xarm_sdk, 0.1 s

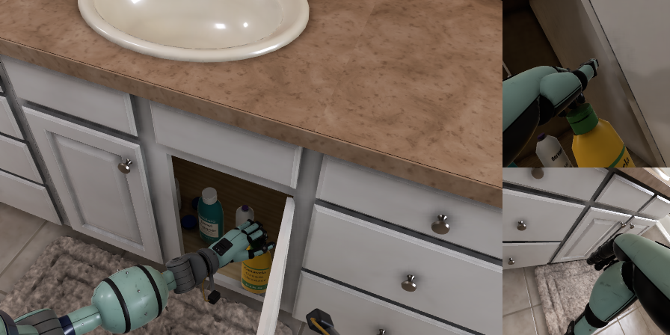R 551 7 602, 0 0 -100, 100 0 0, 96, tips 15 -12 123, 21 106 124, 4 106 125, -13 107 122. L 570 492 202, 60 10 -79, -72 -37 -59, 0, tips 65 -95 79, 23 -80 105, 4 -84 111, -13 -78 106. Camera 280 -110 1268, 27 61 -75, 92 -38 3
right.set_servo_cartesian([551.0, 7.2, 601.7, -179.9, 0.0, 90.0])
right.set_gripper_position(850)
right.move_thumb(14.9, -12.0, 123.1)
right.move_index(21.1, 105.6, 124.2)
right.move_middle(3.9, 106.3, 125.3)
right.move_ring(-12.6, 106.7, 121.6)
left.set_servo_cartesian([569.6, 492.4, 202.2, -143.3, -8.7, -69.4])
left.set_gripper_position(0)
left.move_thumb(64.6, -95.4, 79.4)
left.move_index(22.9, -80.1, 105.1)
left.move_middle(4.3, -84.3, 111.0)
left.move_ring(-13.3, -78.5, 105.8)

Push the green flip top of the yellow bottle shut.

right.set_servo_cartesian([551.2, 7.5, 601.5, -180.0, 0.0, 90.0])
left.set_servo_cartesian([566.0, 493.4, 209.0, -144.1, -9.6, -70.8])
left.move_thumb(64.7, -95.4, 79.4)
left.move_middle(5.3, -83.4, 111.7)
left.move_ring(-13.2, -78.6, 106.4)
